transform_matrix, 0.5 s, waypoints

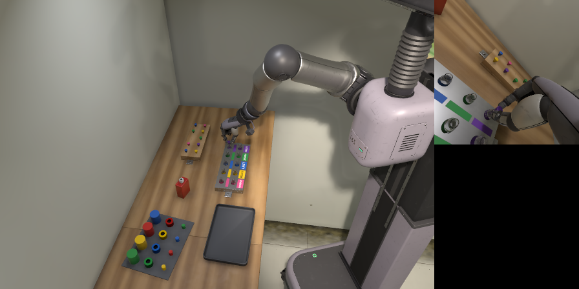R 424 -332 56, 4 -2 -100, 86 -50 5, 1, tips 14 29 104, 13 48 106, 6 38 54, -8 36 48. Base. Camera 611 619 889, -11 -74 -66, -98 20 -6
matrix: 0.500 0.865 0.042 0.424 0.866 -0.500 -0.021 -0.332 0.003 0.046 -0.999 0.056; gripper: 0.001; thumb: 0.014 0.029 0.104; index: 0.013 0.048 0.106; middle: 0.006 0.038 0.054; ring: -0.008 0.036 0.048
base: 0.000 0.000 0.000

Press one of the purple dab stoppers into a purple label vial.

matrix: 0.500 0.865 0.040 0.424 0.866 -0.500 -0.020 -0.331 0.003 0.045 -0.999 0.049; gripper: 0.000; thumb: 0.014 0.038 0.102; index: 0.014 0.039 0.103
